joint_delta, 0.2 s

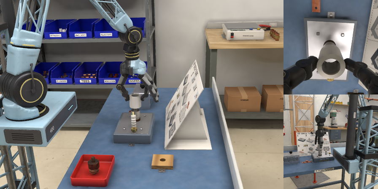R joints -54 14 -17 130 6 36 31, 429 291 962, 2 0 -100, 100 3 2, 46, tips 0 -35 176, 30 95 176, 0 34 178, -30 98 175. Torso joints 470. Camera 684 -1120 1520, -15 92 -36, 99 14 -4

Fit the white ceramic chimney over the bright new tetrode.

R501509502506501483498485t500514496i500499500m500477494r500497502
